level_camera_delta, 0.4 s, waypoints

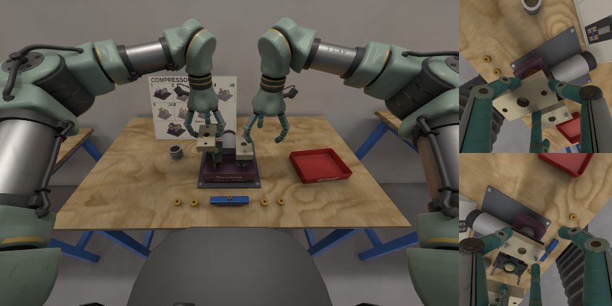R 106 313 396, 0 100 1, 1 1 -100, 84, tips 0 -50 147, 43 25 146, -43 25 146. L -76 316 418, 0 100 1, -1 -1 100, 56, tips 0 33 145, 32 -17 146, -34 -17 146. Base. Head 0 45. Camera 530, 0 71 70, 100 0 0

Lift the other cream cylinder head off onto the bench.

R452504520500500500501t500500500i501500500m500501500 L412548486500500500485t500491497i480507494m523507493 B500500500 E501499
